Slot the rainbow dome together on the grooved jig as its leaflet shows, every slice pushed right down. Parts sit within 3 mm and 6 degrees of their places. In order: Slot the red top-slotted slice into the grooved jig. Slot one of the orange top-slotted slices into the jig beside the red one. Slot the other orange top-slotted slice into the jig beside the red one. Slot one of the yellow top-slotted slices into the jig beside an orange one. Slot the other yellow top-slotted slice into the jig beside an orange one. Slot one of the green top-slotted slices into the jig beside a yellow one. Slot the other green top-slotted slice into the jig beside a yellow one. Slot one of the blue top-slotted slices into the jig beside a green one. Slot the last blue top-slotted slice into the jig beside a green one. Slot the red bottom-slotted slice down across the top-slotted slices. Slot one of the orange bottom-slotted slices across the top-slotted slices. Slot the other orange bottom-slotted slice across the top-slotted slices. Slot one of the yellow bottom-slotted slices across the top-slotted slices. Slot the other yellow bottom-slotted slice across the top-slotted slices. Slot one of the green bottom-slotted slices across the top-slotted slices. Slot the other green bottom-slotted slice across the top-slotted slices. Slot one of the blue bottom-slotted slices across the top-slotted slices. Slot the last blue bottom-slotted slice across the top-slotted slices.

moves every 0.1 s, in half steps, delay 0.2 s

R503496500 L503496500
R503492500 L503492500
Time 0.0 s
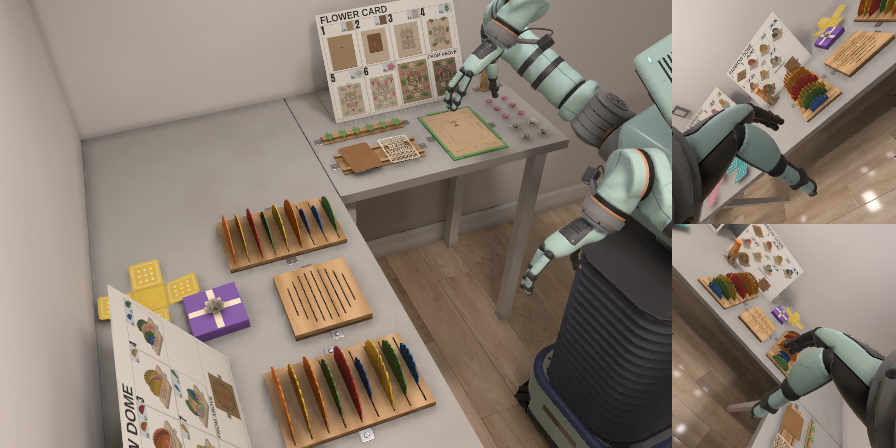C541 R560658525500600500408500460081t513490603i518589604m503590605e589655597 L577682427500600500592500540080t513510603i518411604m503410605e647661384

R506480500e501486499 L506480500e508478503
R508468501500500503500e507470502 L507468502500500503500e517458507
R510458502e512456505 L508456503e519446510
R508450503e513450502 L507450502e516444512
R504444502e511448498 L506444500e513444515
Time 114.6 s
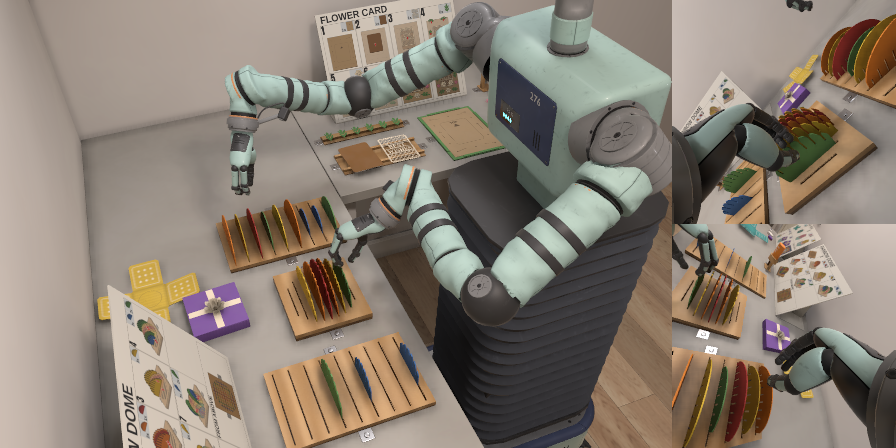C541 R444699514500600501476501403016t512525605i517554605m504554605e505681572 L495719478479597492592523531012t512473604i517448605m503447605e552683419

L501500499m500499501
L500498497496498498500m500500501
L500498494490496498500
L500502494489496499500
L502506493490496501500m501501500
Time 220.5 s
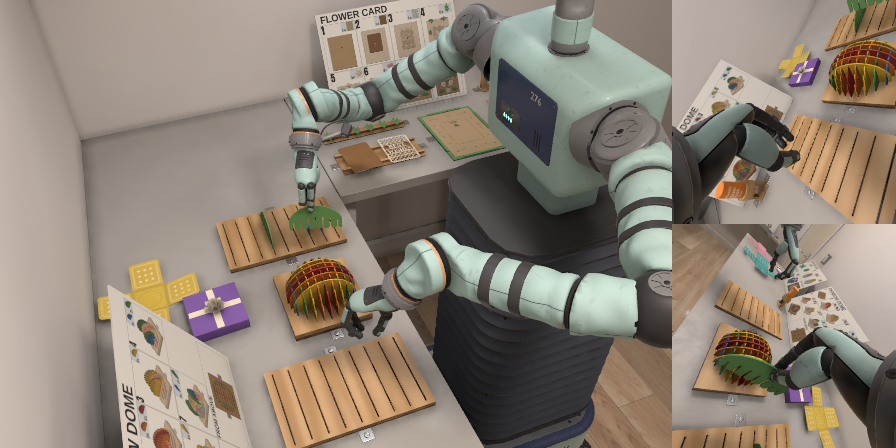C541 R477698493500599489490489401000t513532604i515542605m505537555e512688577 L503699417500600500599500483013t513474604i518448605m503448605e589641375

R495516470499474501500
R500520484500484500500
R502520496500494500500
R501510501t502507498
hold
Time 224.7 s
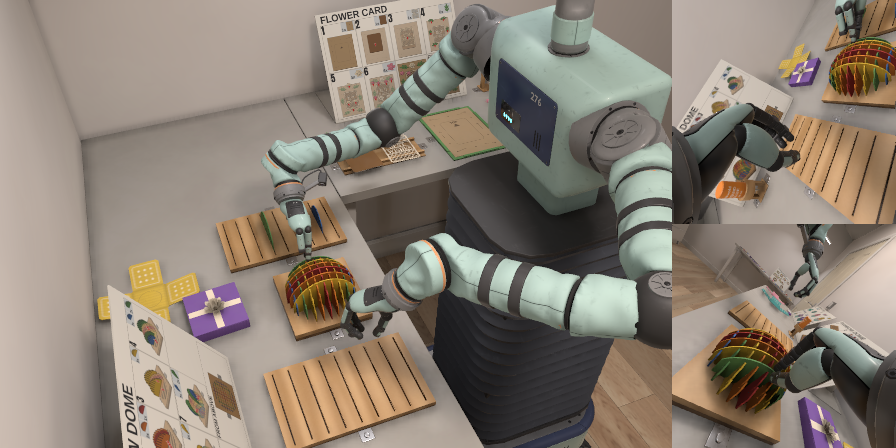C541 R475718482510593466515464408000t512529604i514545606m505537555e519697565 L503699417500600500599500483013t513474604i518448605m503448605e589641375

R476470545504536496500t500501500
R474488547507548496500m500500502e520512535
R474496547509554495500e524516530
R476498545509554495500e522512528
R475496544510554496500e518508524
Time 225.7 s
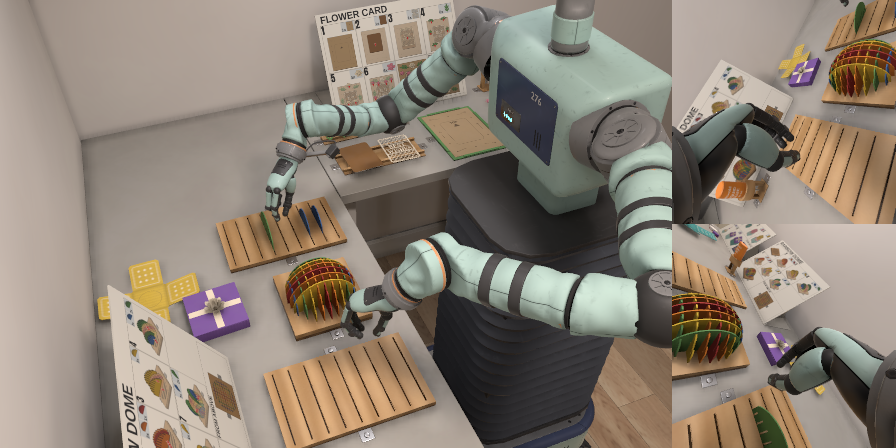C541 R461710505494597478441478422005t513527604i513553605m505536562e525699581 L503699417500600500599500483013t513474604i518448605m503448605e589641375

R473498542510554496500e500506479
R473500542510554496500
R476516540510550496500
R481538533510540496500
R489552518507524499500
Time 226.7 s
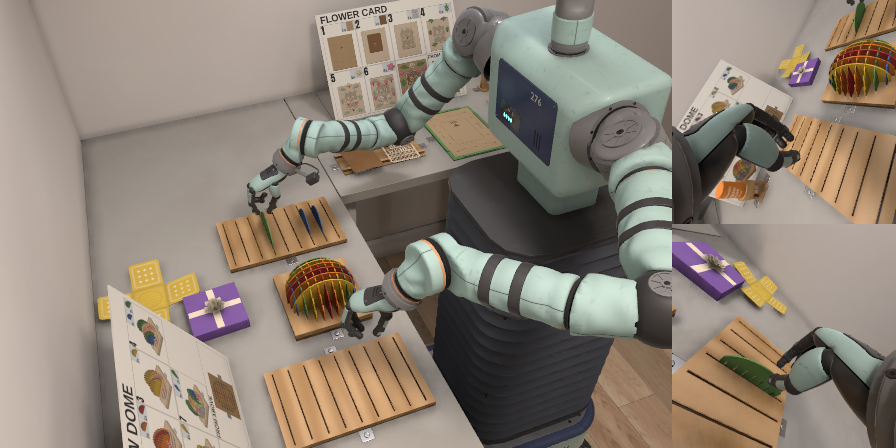C541 R450724522491600498403490480005t513527604i513553605m505536562e529704575 L503699417500600500599500483013t513474604i518448605m503448605e589641375

hold
R503498500
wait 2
Rt500504500i500496500
hold
Rt500504500i500496500
Rt500504500i501496500
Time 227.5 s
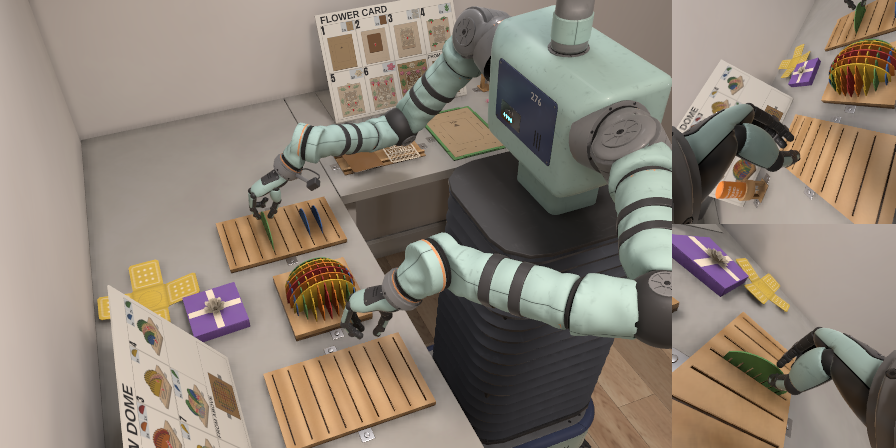C541 R450726522490600498403490480004t513527604i513552605m505536562e530704575 L503699417500600500599500483013t513474604i518448605m503448605e589641375

Rt500504500i501496500
Rt500504500i501495500
Rt500504500i500496500
Rt500502499i500498499
Rt501505498i501494497m500500498
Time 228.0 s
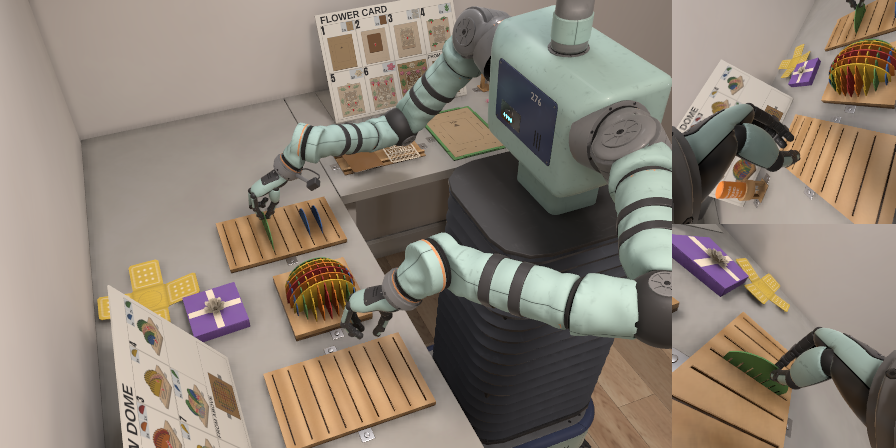C541 R450726522491600498403490480000t513533605i514546606m505536562e530704575 L503699417500600500599500483013t513474604i518448605m503448605e589641375

Rm500500497
Rt501507498i501494498
Rm500500497
hold
Rt500506498i501493498m500500497
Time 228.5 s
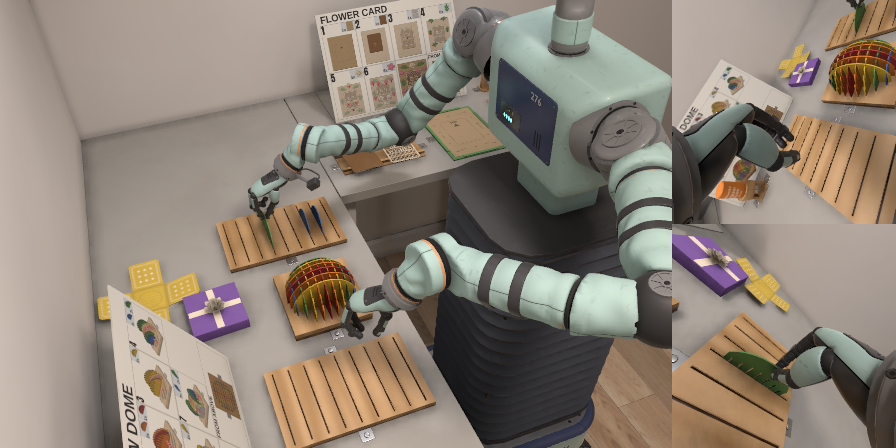C541 R450726522491600498403490480000t513534604i514545605m505537560e530704575 L503699417500600500599500483013t513474604i518448605m503448605e589641375

hold
R501490501
R501476501
R501456501
R501432501
R504412496500496500500
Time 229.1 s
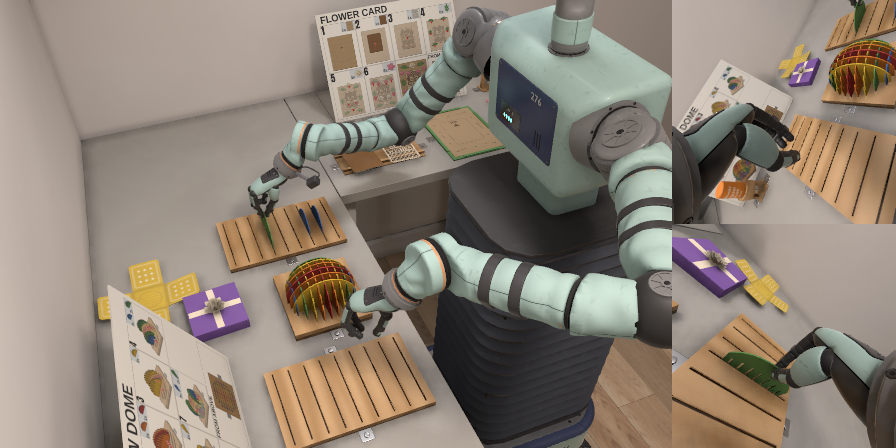C541 R450724522491600498403490480000t513534604i514545606m505537556e530704575 L503699417500600500599500483013t513474604i518448605m503448605e589641375

R509396486500490500500t501506498m500501499
R518408469500478500500e463476479
R530444447500460500500
R537474433500450500500
R540490427500448500500
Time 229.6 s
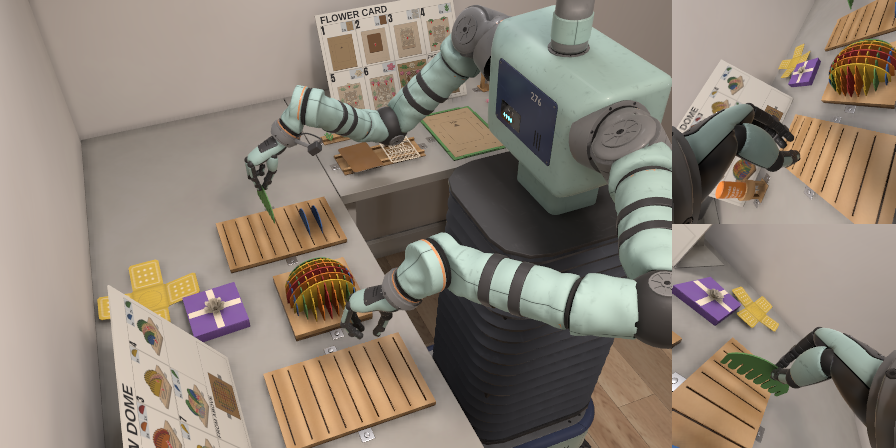C541 R452701518490599497405490471000t513534604i514545606m505537555e522700570 L503699417500600500599500483013t513474604i518448605m503448605e589641375

R541496429499446499500
R541498429497446500500
R540498427497446500500
R540498427497446500500
R540498427497446500500
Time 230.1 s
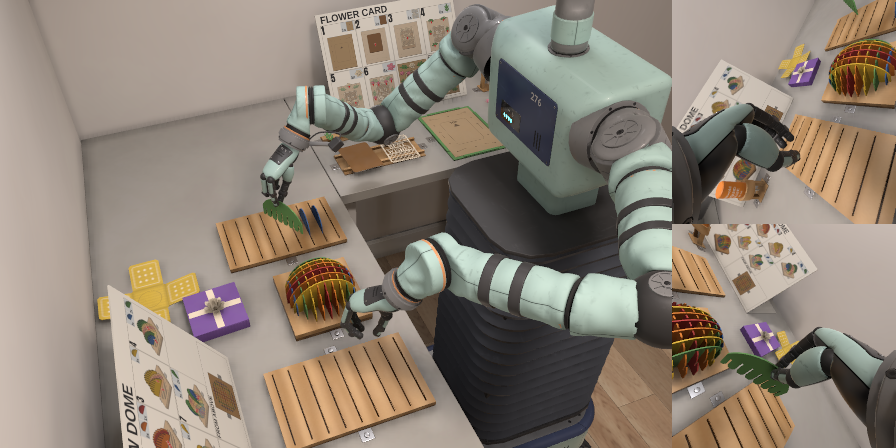C541 R462698498492599493430489429000t513534604i514545606m505538555e519697567 L503699417500600500599500483013t513474604i518448605m503448605e589641375

R540498427499446499500e486486457
R540498427499446499500
R540498427497448500500
R538498432497450500500
R535498440499454499500
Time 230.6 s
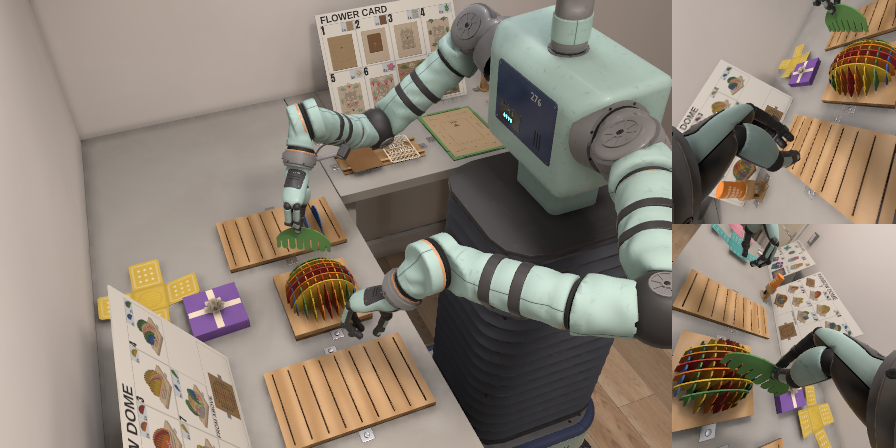C541 R473698478498599490475489404000t513534604i514545606m505538555e515693557 L503699417500600500599500483013t513474604i518448605m503448605e589641375

R530504449499460499500
R525512459497468500500e493482468
R517518471499478501500e492486485
R508520488499490501500e495492497
R504516499e499498501
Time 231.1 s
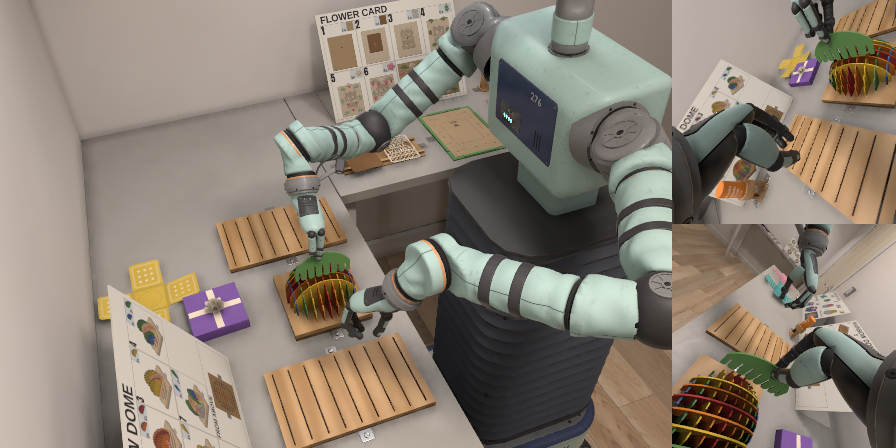C541 R483700461503599489515488402000t513534604i514545606m505538555e511687545 L503699416500600500599500483013t513474604i518448605m503448605e589641375

hold
hold
hold
R498512507499500499500
R496526511499502496500
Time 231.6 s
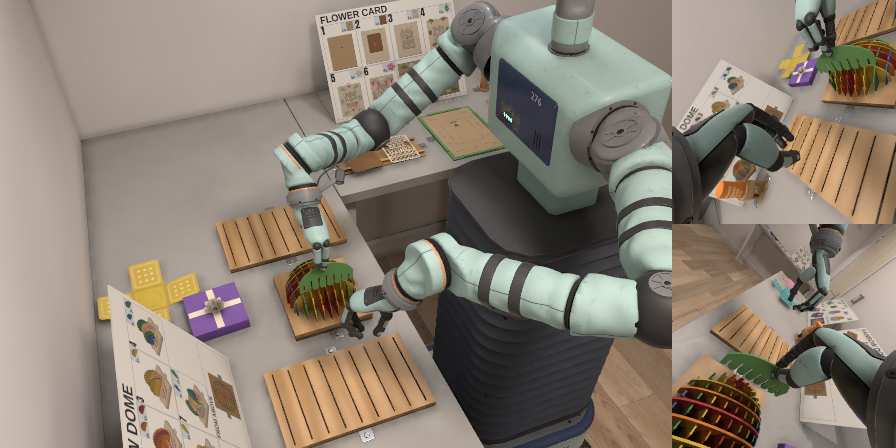C541 R484704459503599488520488403000t513534604i514545606m505538555e511686545 L503699417500600500599500483013t513474604i518448605m503448605e589641375

R499526508
R502520506
R503510503
hold
hold
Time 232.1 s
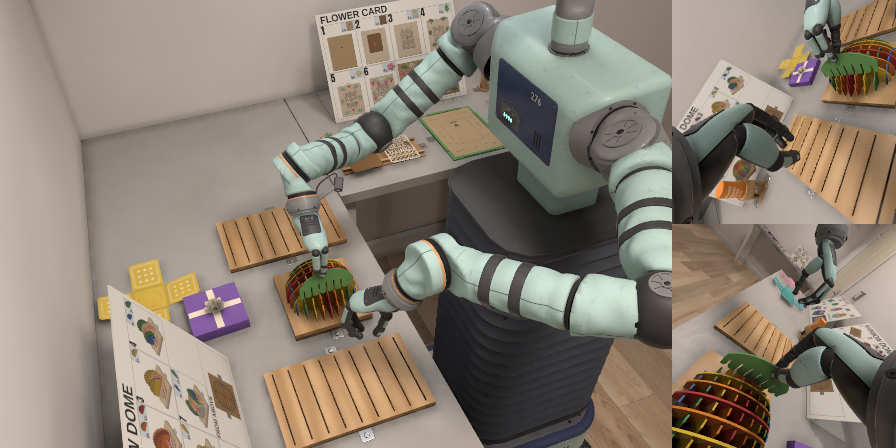C541 R483710460505599488519487403000t513534604i514545606m505538555e513689546 L503699417500600500599500483013t513474604i518448605m503448605e589641375

hold
R501502501504500502500
R501508501508500503500
R503512497511500504500
R504514496514500507500e489486491
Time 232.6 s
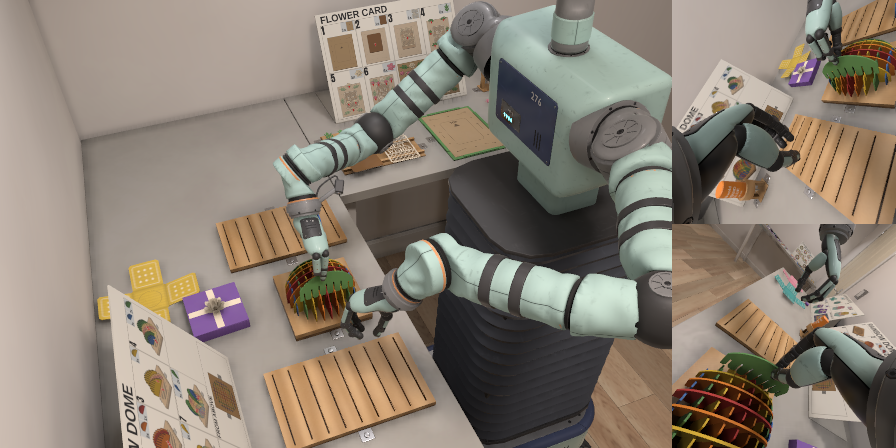C541 R483711460504599490519490402000t513534604i514545606m505538555e513689546 L503699417500600500599500483013t513474604i518448605m503448605e589641375

R503514497514500507500e486482493
R501514499512500505500e489484491
R501510501512500505500
R503508503511500504500
R503506503508500503500
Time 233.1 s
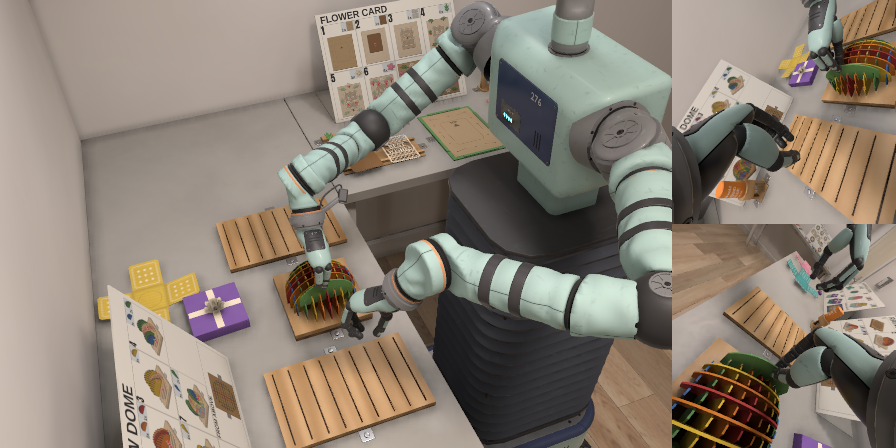C541 R483716459499600503519503402000t513534604i514545606m505538555e511685544 L503699416500600500599500483013t513474604i518448605m503448605e589641375

R501506501508500503500
R501506501508500503500
R501506504508500503500e490486495
R501504504508500503500
R501504501508500503500e491482492
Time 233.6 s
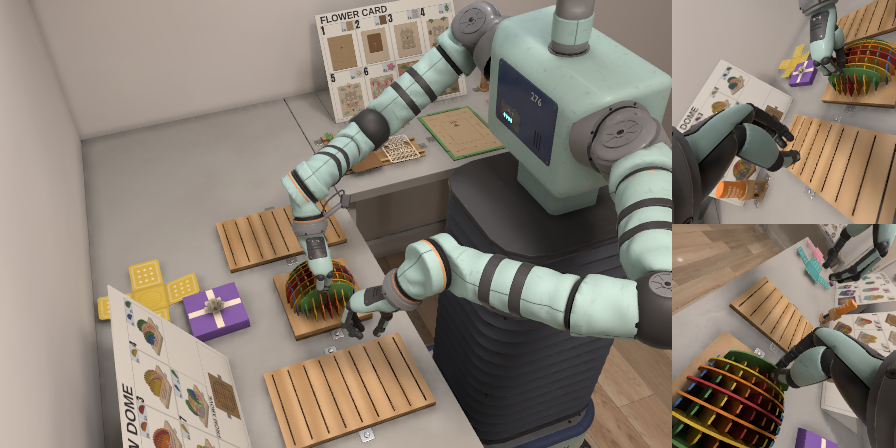C541 R483719459496599512519512403000t513534604i514545606m505538555e510684541 L503699416500600500599500483013t513474604i518448605m503448605e589641375

R503504500508500503500
R501504501508500503500
R503504503507500502500
R503504503507500502500
R500508503507500502500
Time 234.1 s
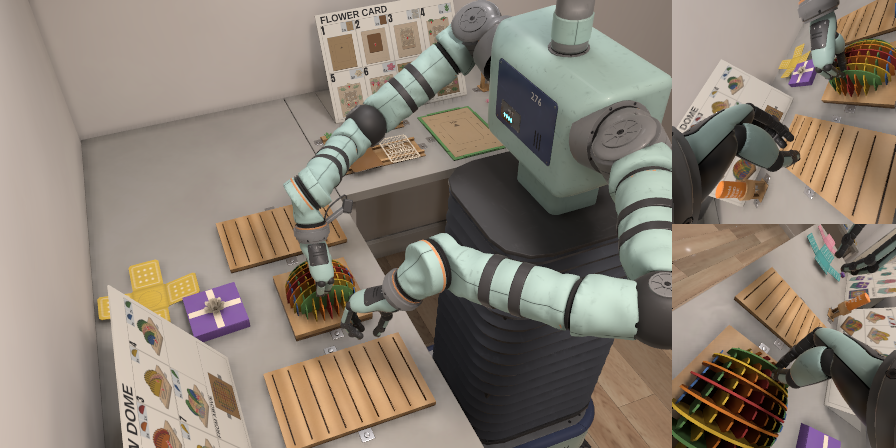C541 R483721459493598520518521404000t513534604i514545606m505538555e508680540 L503699416500600500599500483013t513474604i518448605m503448605e589641375

R500508503505500503500
hold
hold
Rt501505499i500495499
R501498504t500502500i500498500
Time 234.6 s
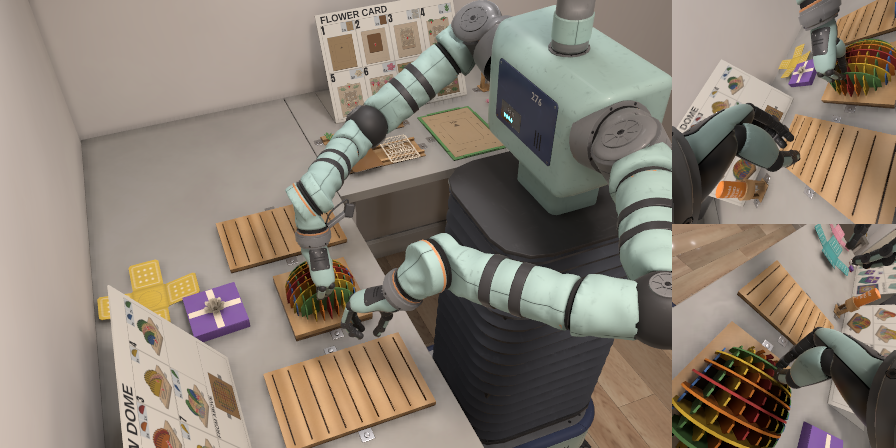C541 R483722460491597524518526405000t513534604i514544606m505538555e508679538 L503699417500600500599500483013t513474604i518448605m503448605e589641375

R503496503t500499500i500501500
R501494501i500501500
R501488499t500498499i500502499
R503480497t500498500i499504500
R504468499t500495499i499509499m500500501
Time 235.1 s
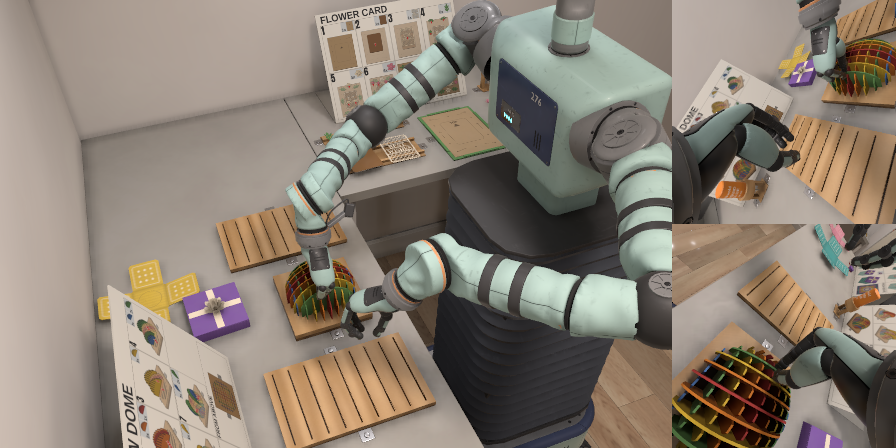C541 R483722459491597524518526405000t512531605i514544606m505538555e508679538 L503699416500600500599500483013t513474604i518448605m503448605e589641375

R504460502500502500500t501495500i499511499m500499504
R502452520497508500500t501497500i500507499m500500505
R499452544496516501500m500499504
R496470568493532504500i500500501m500499503
R495486582490546504500m500500502
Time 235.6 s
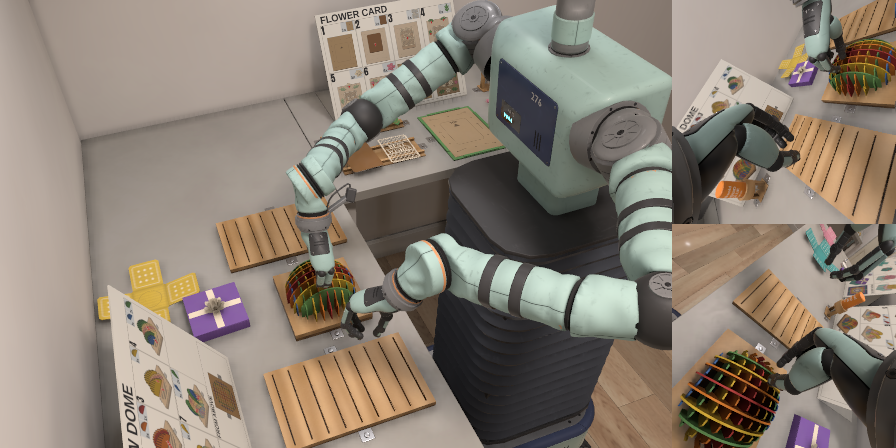C541 R484712461492597523514524404006t513526605i513553605m505537559e506676540 L503699416500600500599500483013t513474604i518448605m503448605e589641375

R496494586488550505500
R496498586488550505500
R496500586488550505500m500500501e524528585
R496500583490552506500e529528578
R496498583490552506500e531520574
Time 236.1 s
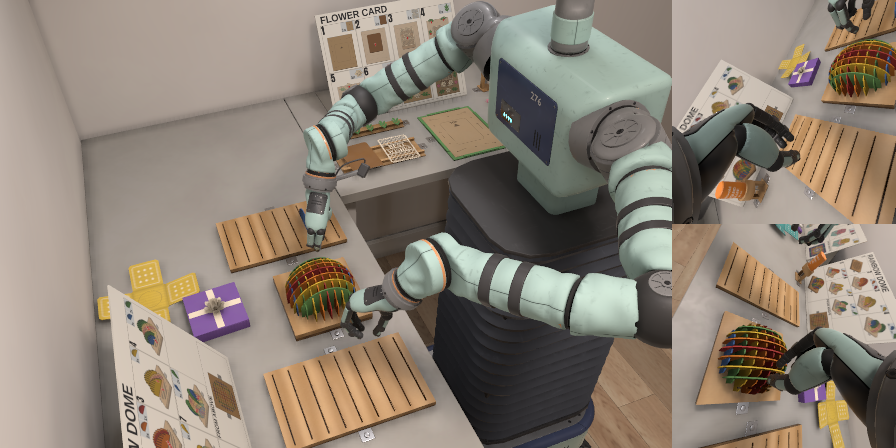C541 R482710483495599515470513405006t513526605i513552606m505537562e506682564 L503699417500600500599500483013t513474604i518448605m503448605e589641375

R495498585488550505500e535516573
R496498586488550505500e541516568
R498500585490552504500
R496500583490552506500
R496500583490552506500
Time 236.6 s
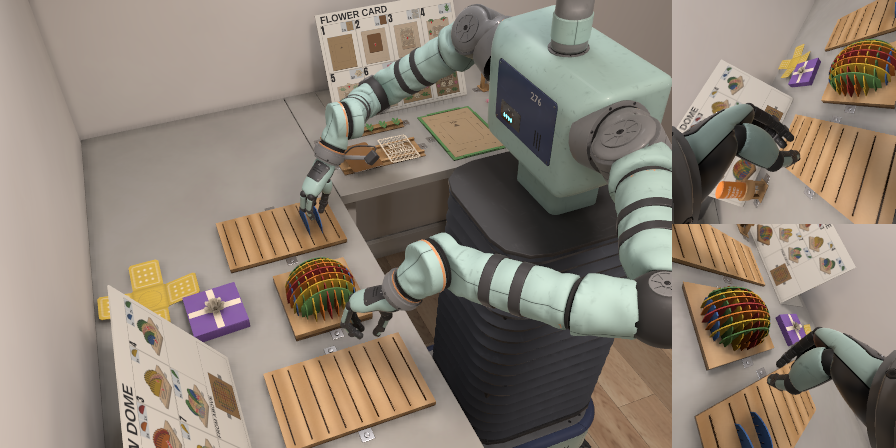C541 R480710506496600506428501430006t513526605i513552606m505537563e516688586 L503699417500600500599500483013t513474604i518448605m503448605e589641375

R496502583490550506500
R496508581491548505500
R497538564493538504500
R499566541496526504500
R500570521499514501500
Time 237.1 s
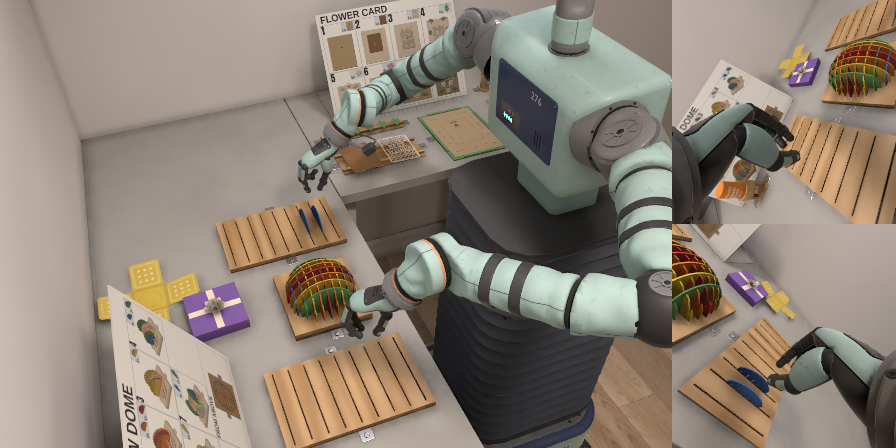C541 R478712528492600498405491471006t513526605i513552606m505537563e529691601 L503699417500600500599500483013t513474604i518448605m503448605e589641375

R501562507
R501544501501500501500
R503528500
R503512500
hold
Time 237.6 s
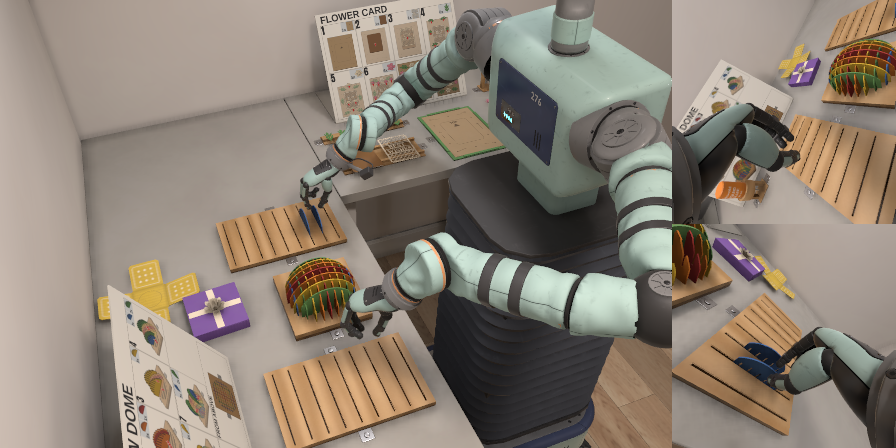C541 R478728532490600498403490479006t513526605i513552606m505537563e539696604 L503699417500600500599500483013t513474604i518448605m503448605e589641375

hold
hold
Rt499506500i500493500
hold
Rt500506500i501492499
Rt500506500i501494499
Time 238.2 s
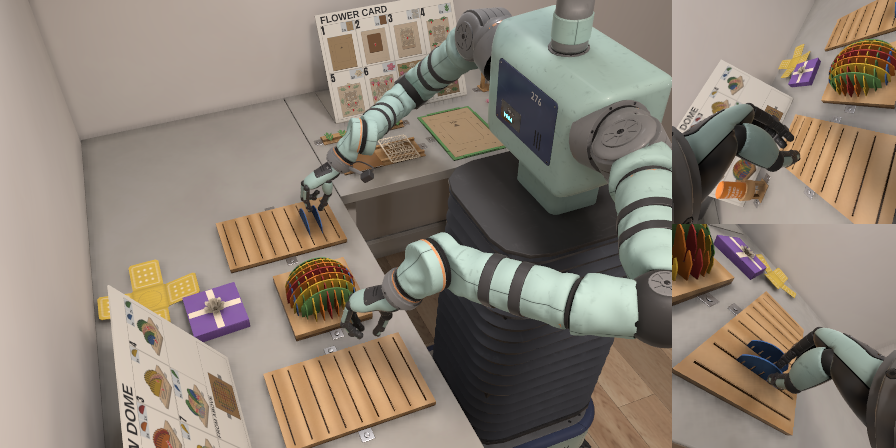C541 R478730532490599498403490479002t513529605i513549606m505537563e539697604 L503699417500600500599500483013t513474604i518448605m503448605e589641375

Rt500505500
Rt501503498i501496498m500500499
Rt501505497i501493497m500500497
hold
Rt501508498i501493498m500500497
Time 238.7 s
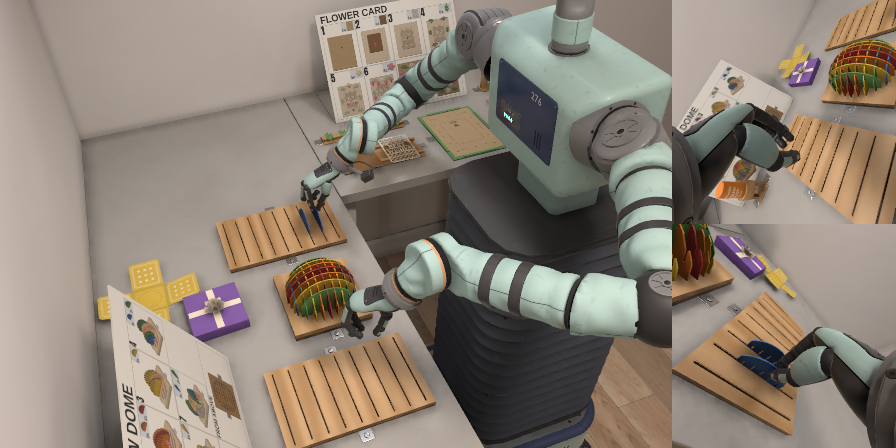C541 R478729532490599498403490479000t513533605i514544605m505537562e539697604 L503699417500600500599500483013t513474604i518448605m503448605e589641375

R501490501m500500497
R501476501
R503456500m500500497e483490502
R500432500e475486498
R499410496500496500500e465480494
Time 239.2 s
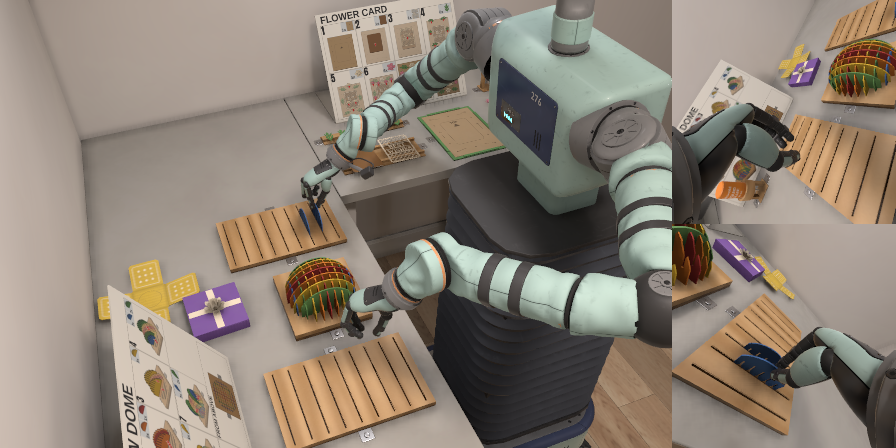C541 R478726532490599498403490479000t513534605i514544606m505537557e539696604 L503699417500600500599500483013t513474604i518448605m503448605e589641375

R501394489500488500500e451470493
R500408476500474500500e448466492
R498446459500458500500
R496476450500450500500
R495492449499448499500
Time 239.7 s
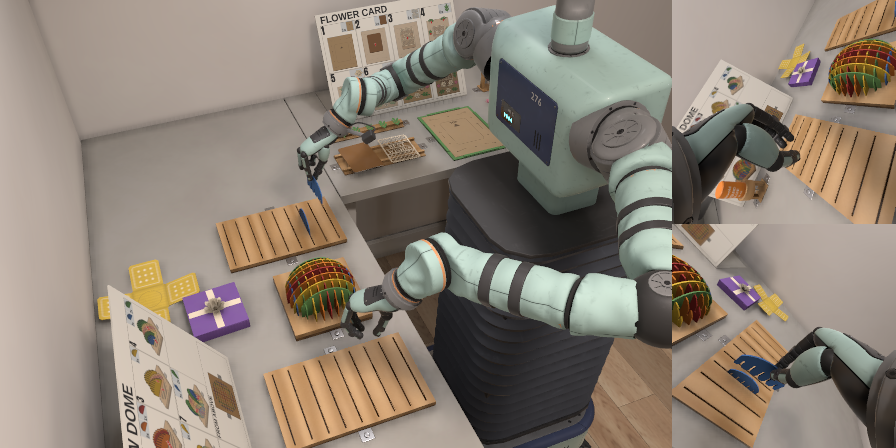C541 R478703527490599496407489465000t513534605i514544606m505537556e528690603 L503699417500600500599500483013t513474604i518448605m503448605e589641375

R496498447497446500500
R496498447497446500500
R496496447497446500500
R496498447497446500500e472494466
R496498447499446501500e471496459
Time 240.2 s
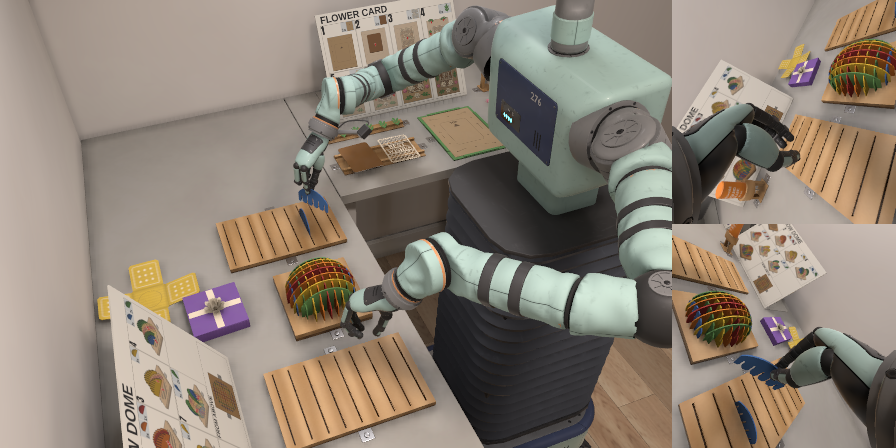C541 R476702512494599492436490424000t513534605i514544606m505537556e520685599 L503699417500600500599500483013t513474604i518448605m503448605e589641375

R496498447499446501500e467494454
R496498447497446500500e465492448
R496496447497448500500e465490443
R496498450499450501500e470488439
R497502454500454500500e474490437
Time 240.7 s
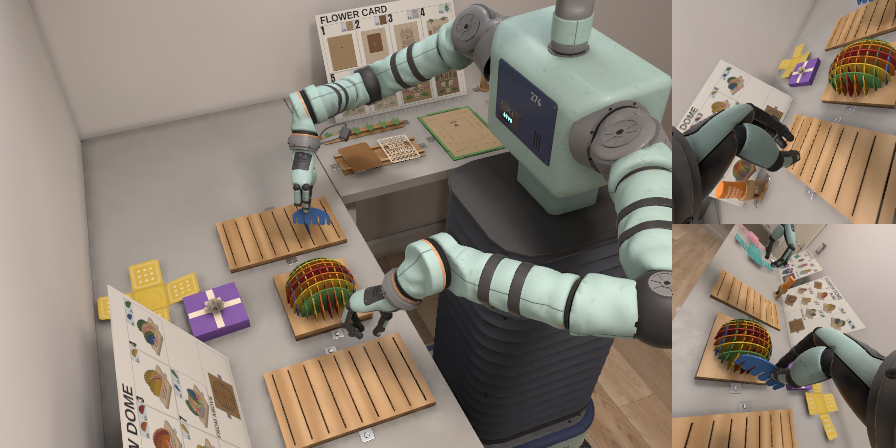C541 R475702497499599489483489402000t513534605i514544606m505537556e512683588 L503699417500600500599500483013t513474604i518448605m503448605e589641375

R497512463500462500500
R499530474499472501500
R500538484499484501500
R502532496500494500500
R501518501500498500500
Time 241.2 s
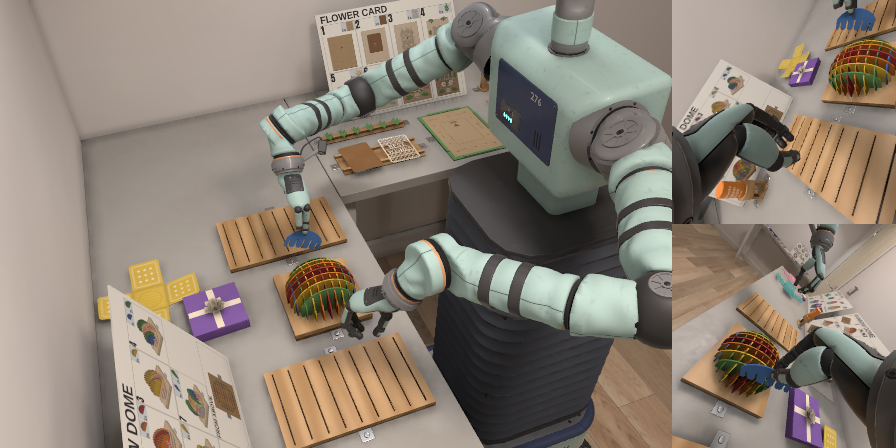C541 R474707487503599489518488402000t513534605i514544606m505537556e506681573 L503699417500600500599500483013t513474604i518448605m503448605e589641375

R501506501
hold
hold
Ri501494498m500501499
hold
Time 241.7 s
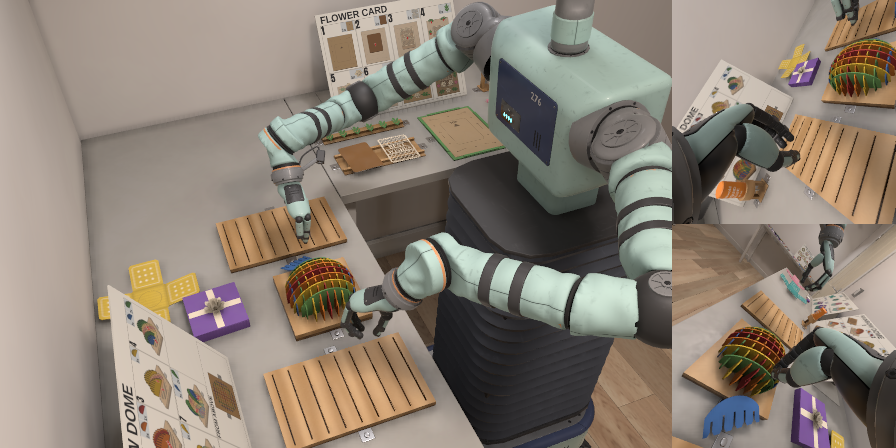C541 R474711486504599489520488403000t513535604i514542605m505537556e507683571 L503699417500600500599500483013t513474604i518448605m503448605e589641375

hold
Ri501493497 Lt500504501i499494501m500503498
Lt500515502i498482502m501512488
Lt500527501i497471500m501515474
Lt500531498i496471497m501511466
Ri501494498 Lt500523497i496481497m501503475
